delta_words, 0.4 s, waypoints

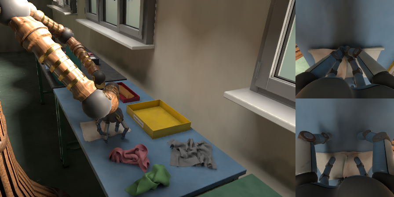R -162 777 1227, 0 100 0, -96 0 28, 111, tips 0 -66 179, 65 0 179, 0 65 179, -65 0 179. L -270 782 1426, -1 100 0, 29 0 96, 2, tips 0 8 181, 9 -3 183, -1 -14 180, -12 1 179. Base. Camera 808, 2 40 92, 100 -6 0

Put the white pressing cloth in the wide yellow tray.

R right 1 down 10 near 1 open 1t500500500i500500500m500500500r500500500 L right 0 close 2t500488493i481502490m501516491r512499493
